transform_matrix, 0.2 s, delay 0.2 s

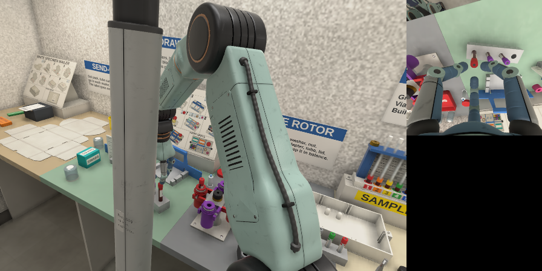R 289 425 990, 1 0 -100, 67 75 1, 28, tips 0 -22 147, 19 11 147, -19 11 147. Base. Camera -225 36 1474, 81 38 -44, 46 -88 8
matrix: -0.746 0.666 0.009 0.289 0.666 0.746 0.002 0.425 -0.005 0.007 -1.000 0.990; gripper: 0.028; thumb: 0.000 -0.022 0.147; index: 0.019 0.011 0.147; middle: -0.019 0.011 0.147
base: 0.000 0.000 0.000

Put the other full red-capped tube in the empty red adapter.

matrix: -0.752 0.660 0.001 0.288 0.660 0.751 0.004 0.424 0.002 0.003 -1.000 0.985; thumb: 0.000 -0.023 0.147; index: 0.020 0.011 0.147
